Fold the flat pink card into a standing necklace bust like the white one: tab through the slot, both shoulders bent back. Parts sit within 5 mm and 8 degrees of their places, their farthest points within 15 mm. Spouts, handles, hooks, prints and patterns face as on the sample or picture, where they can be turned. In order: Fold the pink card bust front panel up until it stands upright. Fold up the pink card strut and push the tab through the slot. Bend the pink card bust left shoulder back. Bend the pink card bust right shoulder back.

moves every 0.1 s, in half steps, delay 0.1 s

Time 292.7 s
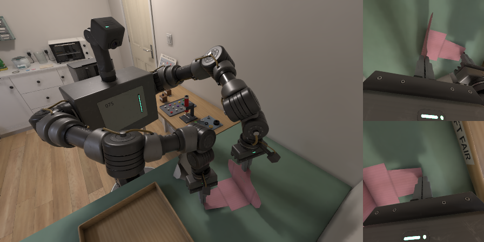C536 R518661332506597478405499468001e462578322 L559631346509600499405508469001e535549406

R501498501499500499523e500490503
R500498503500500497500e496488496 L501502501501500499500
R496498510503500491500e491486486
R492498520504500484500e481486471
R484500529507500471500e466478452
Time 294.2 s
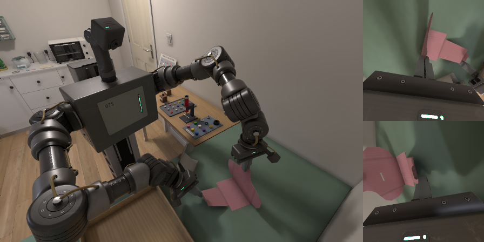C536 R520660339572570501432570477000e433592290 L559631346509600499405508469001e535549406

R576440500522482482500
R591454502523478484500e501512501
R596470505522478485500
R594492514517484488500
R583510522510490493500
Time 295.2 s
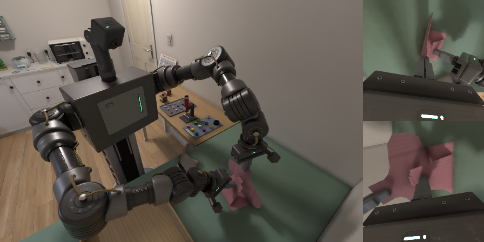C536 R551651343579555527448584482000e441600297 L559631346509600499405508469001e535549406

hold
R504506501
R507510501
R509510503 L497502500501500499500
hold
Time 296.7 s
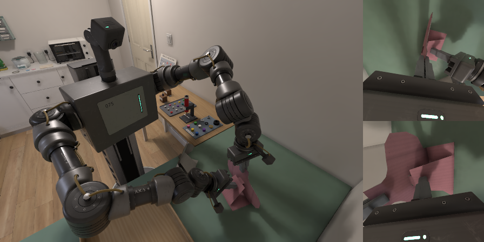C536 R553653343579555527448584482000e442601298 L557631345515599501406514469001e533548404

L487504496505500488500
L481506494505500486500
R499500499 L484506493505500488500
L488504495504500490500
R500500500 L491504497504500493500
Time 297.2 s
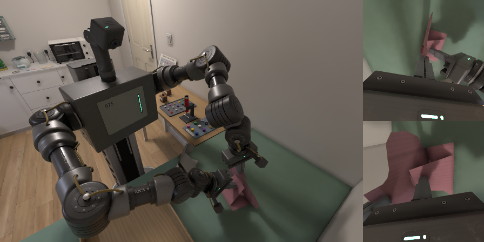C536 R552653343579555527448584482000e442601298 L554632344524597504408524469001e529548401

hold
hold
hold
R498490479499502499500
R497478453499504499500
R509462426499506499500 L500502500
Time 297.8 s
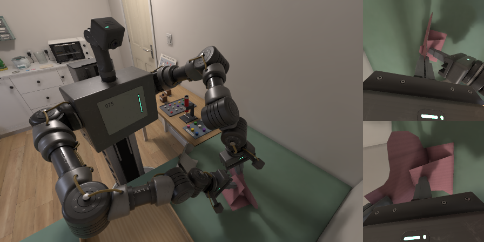C536 R552653343579555527448584482000e441601297 L553632344526596505409526469001e528548399

R527454413496506499500
R553448410496506499500e519456512
R572452422496504499500
R581470445
R577496468
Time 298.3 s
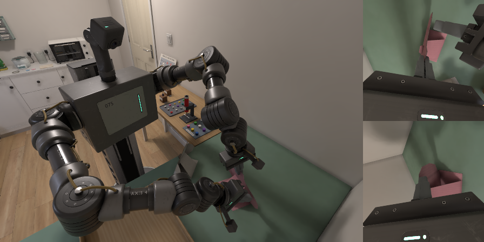C536 R561642323581554522448584483000e443593298 L553632344526596505409527469001e528548399

R565524492500502500500
R548538507
R513544509
R479542499
R453540495
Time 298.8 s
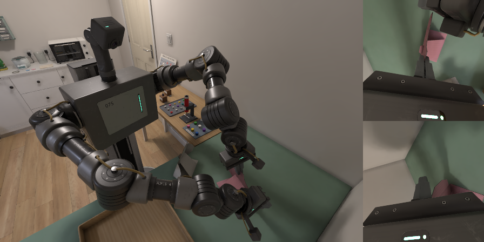C536 R573647320581554521448584483000e453597309 L553632344526596505409526469001e528548399

R442544498
R438534514
R440520529
R445504544e459498462
R448500550
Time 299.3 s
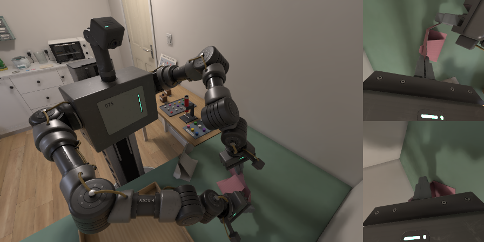C536 R559654322582554520448584483000e441601297 L553632344526596505409527469001e528548399

R448500550
R447500551
R453490565501496501500
R463478586504494501500
R478466606506490503500e519480512
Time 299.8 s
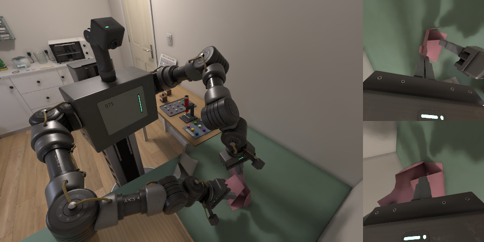C536 R547652336581554522448584483000e436601293 L553632344526596505409527469001e528548399

R490460616506490503500e536474526
R503454617506490503500e549468538
R511454614506490503500e553472543
R522462605506490503500e556476552
R532476589504494501500
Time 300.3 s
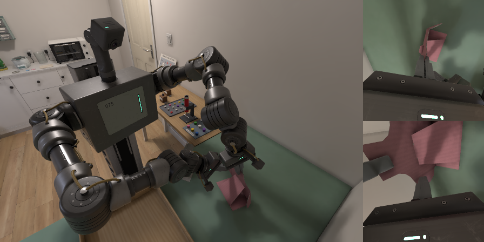C536 R546643361578555530448584482000e444595299 L553632344526596505409527469001e528548399

R543508565501496501500
R549530538
R530542512
R498540493
R471538478
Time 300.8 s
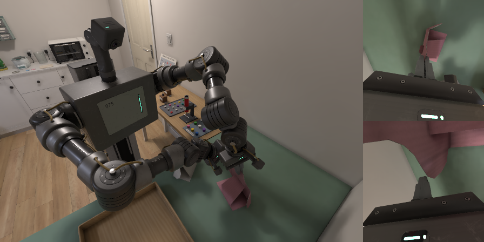C536 R555646375577555533448583482000e454598310 L553632344526596505409526469001e528548399

R456540470
R456540459
R464532448e456516456
R476516434e457502458
R485502428e459494459
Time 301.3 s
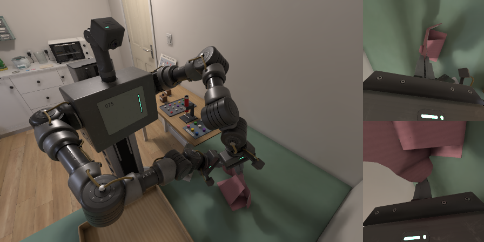C536 R546654367577555533448584482000e445603301 L553632344526596505408527470001e528548399

R486498427e463490463
R483500430e462490465
R485500443
R486502459
R491502481
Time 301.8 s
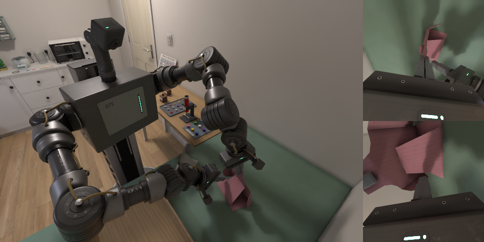C536 R542654351577555533448584482000e437601294 L553632344526596506409527470001e528548399

hold
R500500500
hold
hold
R490494496 L500502500500500500540
R477484492500500500540 L500500500500500500540
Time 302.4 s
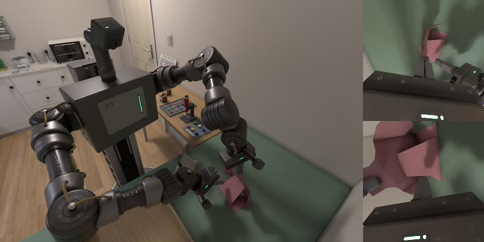C536 R541654349577555533448584482000e436601293 L553632344526596505409527470001e527548399

R457470485500500500540 L497490500500500500540
R443460479500500500540 L493474499499500501533
R437456480500500500537 L486452498
R443460482 L481436496
R460472487 L477424495e458448502
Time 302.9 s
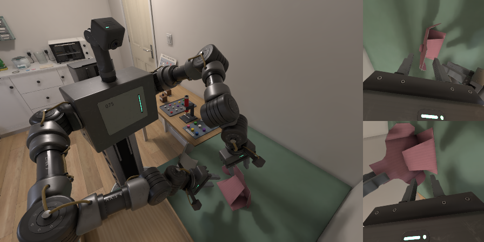C536 R531647345577555533448584482042e427597286 L552628344526597505408526470050e526545400

R473482491 L479420497e450444500
L483434498e456454500
R496496499 L489454498e473476500
L496478499
hold
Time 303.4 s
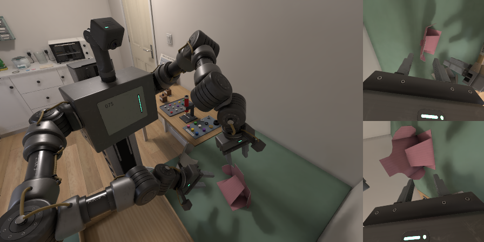C536 R524643343577555533448584482050e421594283 L547612343526596505408526470050e517535400

hold
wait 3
L499500501
hold
hold
hold
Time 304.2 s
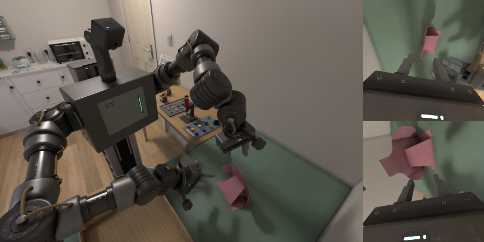C536 R525643344577555533448584482050e421594283 L547611343526597505408526470050e517535400

hold
hold
hold
hold
hold
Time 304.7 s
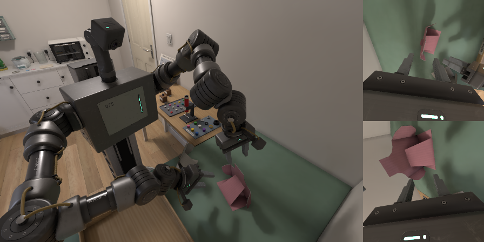C536 R525643344577555533448584482050e421594283 L547611343526597505408526470050e517535401

hold
hold
hold
hold
hold
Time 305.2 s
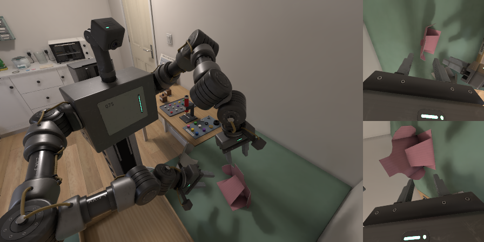C536 R525643344577555533448584482050e421594283 L547610343526597505408526470050e517535401

done
